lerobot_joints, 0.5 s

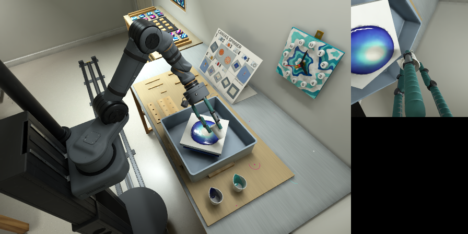R joints -41 30 38 117 -87 62 -19, 555 -46 1022, 16 -74 -66, 91 -14 38, 50. Torso joints 827. Base. Camera 233 -469 1737, 20 60 -77, 90 -42 -9
{"j1.pos": -41.4, "j2.pos": 29.9, "j3.pos": 37.8, "j4.pos": 116.5, "j5.pos": -86.9, "j6.pos": 62.3, "j7.pos": -19.1, "grip.pos": 39, "t1.pos": 827.4, "forward.pos": 0.0, "left.pos": 0.0, "turn_left.pos": 0.0}

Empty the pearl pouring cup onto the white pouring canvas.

{"j1.pos": -20.4, "j2.pos": 28.5, "j3.pos": 35.6, "j4.pos": 104.4, "j5.pos": -56.6, "j6.pos": 45.9, "j7.pos": -52.4, "grip.pos": 38, "t1.pos": 827.4, "forward.pos": 0.0, "left.pos": 0.1, "turn_left.pos": 0.0}
